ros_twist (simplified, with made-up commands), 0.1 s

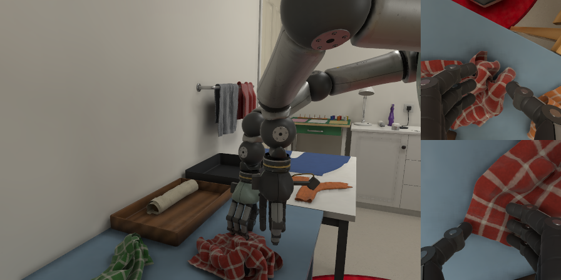R 549 102 21, 3 13 -99, 18 97 13, 44, tips 0 -33 144, 23 28 147, 0 28 146, -23 28 146. L 429 242 113, 0 0 -100, -34 94 0, 38, tips 0 29 145, 23 -27 147, 0 -27 147, -23 -27 147. Camera 283 869 448, 43 -88 -19, -90 -44 0

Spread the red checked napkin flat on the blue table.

right_twist: {linear: {x: -0.009, y: -0.039, z: 0.001}, angular: {x: -0.17, y: 0.01, z: 0.00}}
right_gripper: {position: 0.049}
right_thumb: {thumb_x: 0.000, thumb_y: 0.000, thumb_z: 0.000}
right_index: {index_x: 0.000, index_y: 0.000, index_z: 0.000}
right_middle: {middle_x: 0.000, middle_y: 0.000, middle_z: 0.000}
right_ring: {ring_x: 0.000, ring_y: 0.000, ring_z: 0.000}
left_twist: {linear: {x: 0.000, y: 0.000, z: 0.000}, angular: {x: 0.00, y: 0.00, z: 0.00}}
left_gripper: {position: 0.038}
left_thumb: {thumb_x: 0.000, thumb_y: 0.000, thumb_z: 0.000}
left_index: {index_x: 0.000, index_y: 0.000, index_z: 0.000}
left_middle: {middle_x: 0.000, middle_y: 0.000, middle_z: 0.000}
left_ring: {ring_x: 0.000, ring_y: 0.000, ring_z: 0.000}
